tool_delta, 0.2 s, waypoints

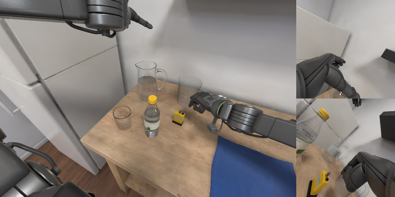R 182 372 384, -20 85 48, -42 -52 74, 0, tips 18 37 68, 15 40 105, 5 36 63, -8 34 56, -18 33 50. L -31 76 457, 62 42 66, 70 8 -71, 81, tips 13 10 103, 18 -89 104, 3 -89 105, -11 -90 102, -24 -88 86. Camera 506, 0 65 76, 100 0 0

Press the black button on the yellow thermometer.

R502500506500500500500t500500501i499501500m500500500r500500500l500500500 L500500500
